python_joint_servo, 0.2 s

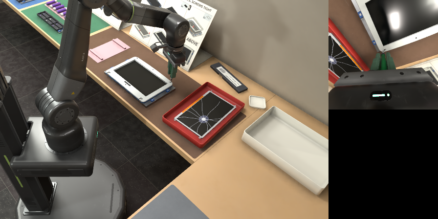R joints -36 31 84 0 66 -168, 486 232 80, -1 -1 -100, -40 92 0, 17. Torso joints 348. Base. Camera 370 -765 900, 7 69 -72, 100 -4 5
arm.servo_j([-0.631, 0.542, 1.468, 0.005, 1.146, -2.928])
arm.gripper.move(0.017)
torso.move(0.348)
base.move(0.000, 0.000, 0.000)

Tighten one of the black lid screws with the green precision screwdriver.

arm.servo_j([-0.637, 0.541, 1.472, 0.005, 1.142, -2.922])
arm.gripper.move(0.000)
